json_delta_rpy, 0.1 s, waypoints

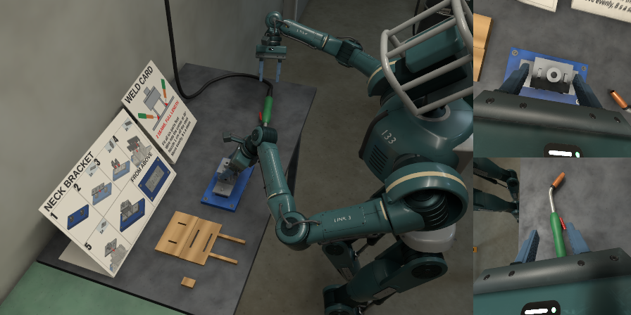R 450 -446 171, 1 56 -83, 100 -1 1, 50. L 554 -56 97, 57 -14 -81, -22 -98 1, 79. Base. Camera 386 867 1117, 10 -68 -72, -99 -12 -2

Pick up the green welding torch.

{"right": {"position": {"x": -0.1, "y": -1.2, "z": -10.1}}, "left": {"position": {"x": 0.0, "y": 0.0, "z": 11.0}}, "base": {"forward": 0.0, "left": 0.2, "turn_left": 0.0}}
